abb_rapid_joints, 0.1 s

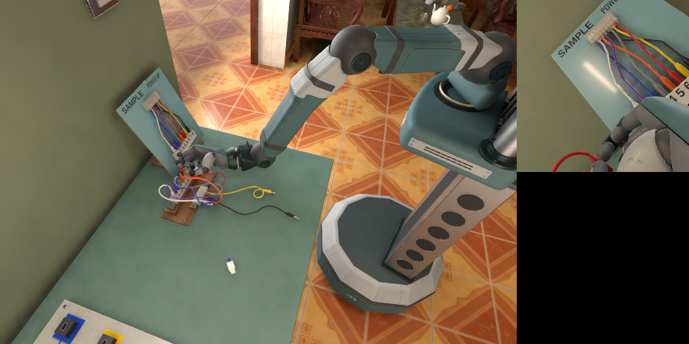R joints -45 76 78 -62 89, 578 559 79, 15 99 -4, 99 -15 0, 0, tips 18 36 106, 19 54 108, 6 45 63. Torso joints 629. Base. Camera 117 841 704, 36 -51 -78, -81 -59 1
MoveAbsJ [-44.6,76.4,77.7,-62.4,88.6], vmax, fine, tool0;
g_MoveTo 0.0;
Set_thumb [18.3,36.5,106.1];
Set_index [18.9,53.9,107.8];
Set_middle [6.3,45.2,62.9];
Set_torso [629.2];
Set_base [0.0,0.0,0.0];

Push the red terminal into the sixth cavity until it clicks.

MoveAbsJ [-45.0,77.4,75.7,-61.4,88.6], vmax, fine, tool0;
Set_thumb [18.3,39.5,105.1];
Set_index [19.9,48.9,104.7];
Set_middle [6.3,44.5,63.6];
